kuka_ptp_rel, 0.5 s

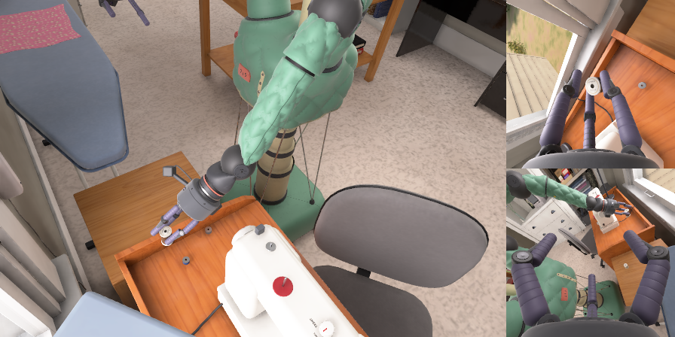R joints 14 20 19 97 55 75 45, 496 -82 1205, -2 96 -27, 100 2 0, 102. L joints 28 20 67 51 116 15 -6, 664 356 911, 75 -10 -65, -44 -81 -38, 33. Torso joints 328. Camera 771 784 1629, -41 -51 -76, -82 56 7

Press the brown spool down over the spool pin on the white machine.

R: PTP_REL {A1 0.00, A2 0.07, A3 -0.01, A4 -0.08, A5 -0.01, A6 0.01, A7 0.04}
L: PTP_REL {A1 6.61, A2 -2.85, A3 -20.51, A4 19.34, A5 -20.66, A6 3.56, A7 16.60}
L: GRIP(21.3)
